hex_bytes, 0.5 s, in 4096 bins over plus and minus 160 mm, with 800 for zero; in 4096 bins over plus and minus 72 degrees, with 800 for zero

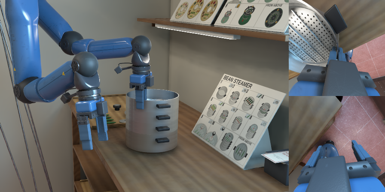R -138 388 1082, 13 98 -12, -32 -7 -95, 94. L -8 368 1427, 1 100 3, -43 3 -90, 9. Base. Camera 559, 0 23 97, 100 -1 0

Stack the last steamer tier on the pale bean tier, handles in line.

800800800800800800000800800800800800800B89800800800
